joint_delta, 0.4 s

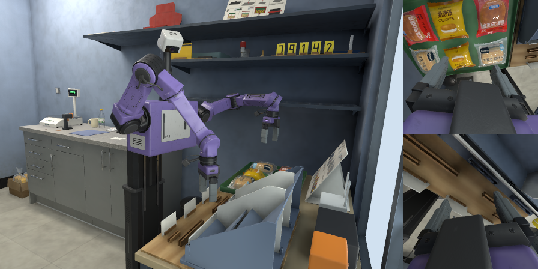R joints 138 12 30 120 -42 -42 14, 414 -111 959, 3 2 -100, 85 -52 2, 94. L joints 157 74 31 108 -37 -113 53, 440 400 1112, -1 0 -100, -17 -99 0, 94. Torso joints 811. Base. Camera 964 -866 1359, -61 78 -17, 78 62 3

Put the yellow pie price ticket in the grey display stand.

R557439460580506612680500 L499502500501497502499500 T501 B500500500
